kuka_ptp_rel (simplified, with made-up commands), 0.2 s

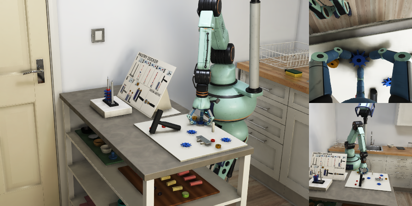R joints -38 30 130 -13 16 0, 277 230 868, 0 0 -100, 64 76 0, 47, tips 0 -32 132, 27 16 132, -27 16 132. Torso joints 308. Base. Camera 1498 1942 1717, -46 -82 -33, -88 48 1

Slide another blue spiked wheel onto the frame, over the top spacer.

GRIP(45.5)
SET_thumb({thumb_x 0.0, thumb_y 2.9, thumb_z -0.7})
SET_index({index_x -3.3, index_y -2.0, index_z 0.6})
SET_middle({middle_x 3.1, middle_y -1.9, middle_z 0.6})
